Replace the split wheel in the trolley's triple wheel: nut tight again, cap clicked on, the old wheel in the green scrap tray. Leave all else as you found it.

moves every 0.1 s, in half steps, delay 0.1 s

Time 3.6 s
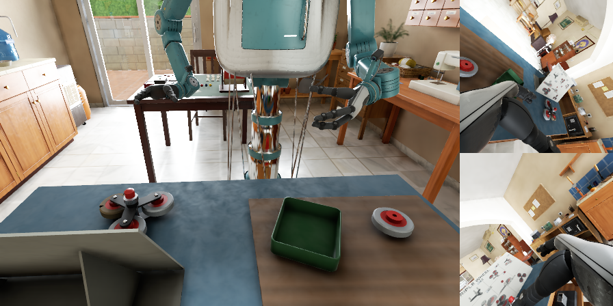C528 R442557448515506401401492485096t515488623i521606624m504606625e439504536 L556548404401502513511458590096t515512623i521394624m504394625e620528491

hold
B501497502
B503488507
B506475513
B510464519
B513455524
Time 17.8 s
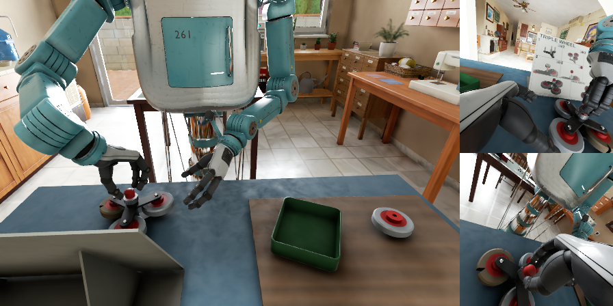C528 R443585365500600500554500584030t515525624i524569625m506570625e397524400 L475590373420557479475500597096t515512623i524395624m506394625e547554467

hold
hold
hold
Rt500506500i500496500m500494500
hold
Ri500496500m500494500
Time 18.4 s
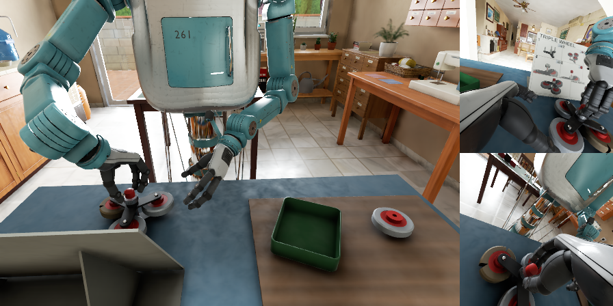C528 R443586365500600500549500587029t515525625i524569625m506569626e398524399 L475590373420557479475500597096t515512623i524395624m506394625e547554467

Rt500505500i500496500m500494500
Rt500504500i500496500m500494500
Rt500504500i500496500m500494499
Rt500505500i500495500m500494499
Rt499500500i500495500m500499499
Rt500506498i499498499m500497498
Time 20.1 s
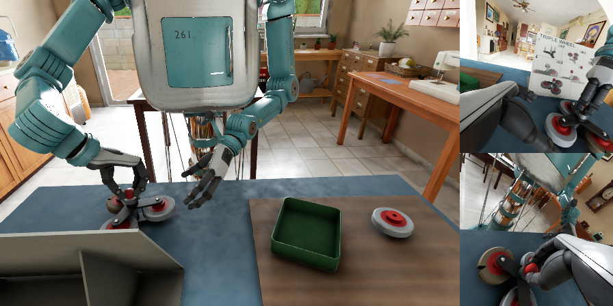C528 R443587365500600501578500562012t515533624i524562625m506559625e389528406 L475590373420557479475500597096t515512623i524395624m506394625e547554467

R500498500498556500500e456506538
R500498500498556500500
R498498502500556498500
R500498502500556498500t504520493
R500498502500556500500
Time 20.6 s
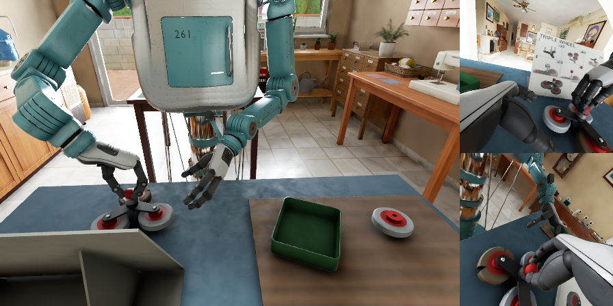C528 R443587365500600500599500510012t515533624i524562625m506559625e379530416 L475590373420557479475500597096t515512623i524395624m506394625e547554467

R500498502500556500500
R500498500500556500500
R500498500500556500500t503522492i498490497m500490495
R500500502500556500500
R500500502500556500500t503523491m499489495
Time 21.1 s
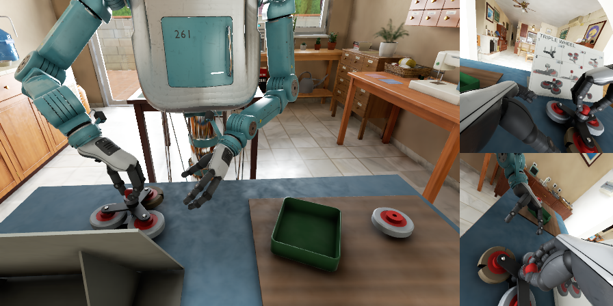C528 R443587365500600500593500464012t516533624i524562625m506559625e373532426 L475590373420557479475500597096t515512623i524395624m506394625e547554467

R500500502502556500500i498489496
R500500502502558500500t503524490
R502500502500558500500
R500500502500556500500t504526489i498487496m500487494
R500498500500556502500
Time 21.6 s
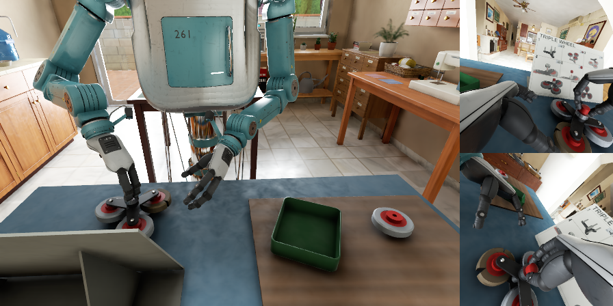C528 R443587365501600500559500419012t515534624i523562625m505559625e376540435 L475590373420557479475500597096t515512623i524395624m506394625e547554467

R500498500500558502500
R502500500500552502500
R500500502500540500500
R500500500500526500500
hold
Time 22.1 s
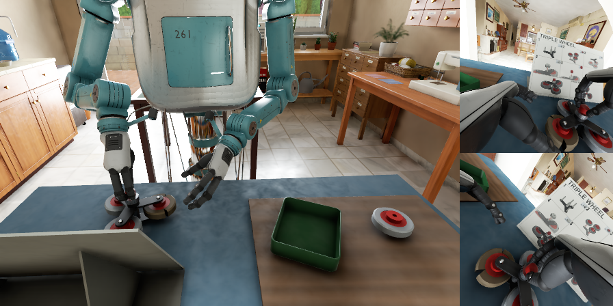C528 R443587366501600500516500401012t515534624i523562625m506559625e388548442 L475590373420557479475500597096t515512623i524395624m506394625e547554467

hold
hold
L484510496
L468520494
L454528492
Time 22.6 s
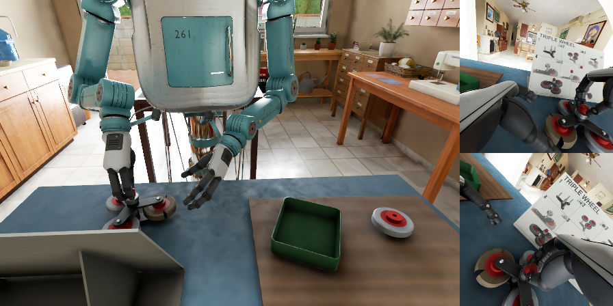C528 R443587366501600500511499401012t515534624i523562625m506559625e390549443 L474591373420557479475500597096t515512623i524395624m506394625e546554467

L450534492
L452532490
L458530490
L464526490
L472520492e476496482
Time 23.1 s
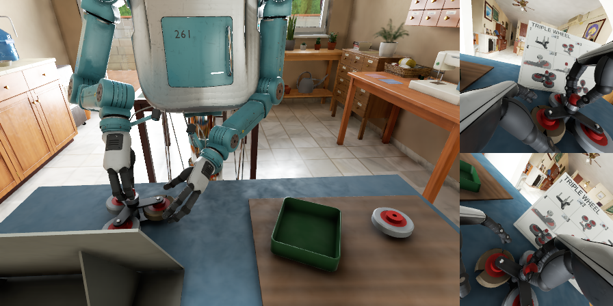C528 R443587365501600500511499401012t515533624i523562625m506559625e390549443 L462599371420557479475500597096t515512623i524395624m506394625e533554463

L484510496
hold
L500500500
hold
Lt500498501i500506501m500503500
Lt500496501i500508501m500505500
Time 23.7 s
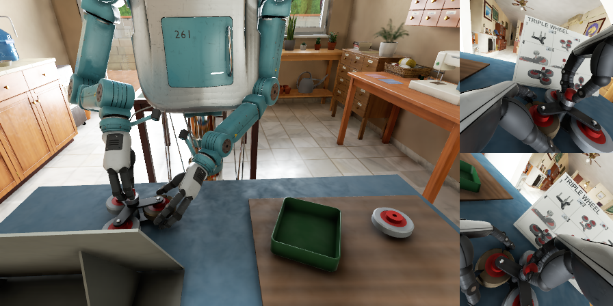C528 R443587365501600500511499401012t515533624i523562625m506559625e390549443 L458602370420557479475500597096t515512623i524395624m506394625e529554461

Lt500495501i500507501
Lt500494501i500505500m500505500
Lt500495501i500505500m500505500
Lm500505500
Lt500500501i500504500m500505500
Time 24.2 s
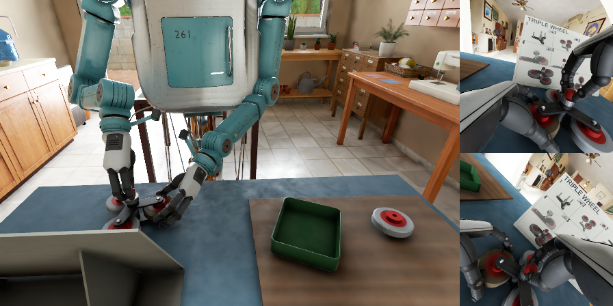C528 R443587365501600500511499401012t515534624i523562625m506559625e390549443 L458601370420557479475500597087t515506624i524406625m506402625e529554461

Lt500503500i500505500m501505500
Lm501505500
Li500499500m500505500
Lm500505500
Lt500496501i500503500m500502500
Lt500484503i499510500m500507499
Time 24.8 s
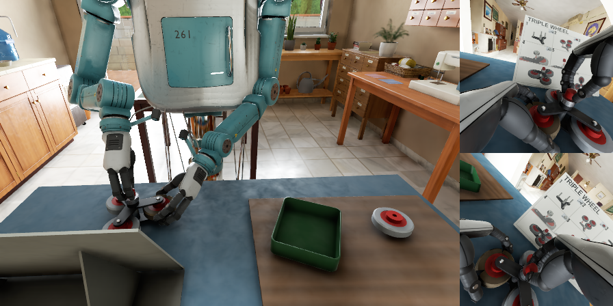C528 R443587365501600500511500401012t515533624i523562625m506559625e390549443 L458602370420557479475500597085t515508624i524408625m506408625e529554461

Lt500472503i499515500m500513499
Lt501471502i499514500m500514499
Lt501473500i499516499m500515498
R500498500
R500494500
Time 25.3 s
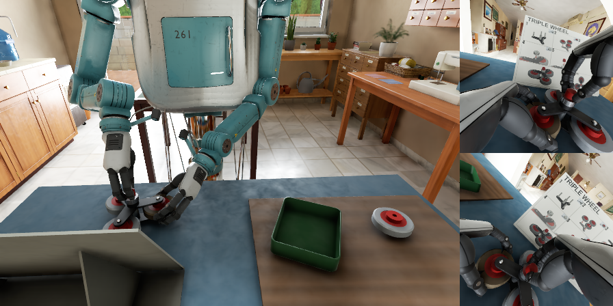C528 R443587366501600500511500401012t515533624i523562625m506559625e390549443 L458601370420557479475500597073t515500626i524412625m507410625e529554461

R500490500
R500488500
R500486500
R500484498
R500488500
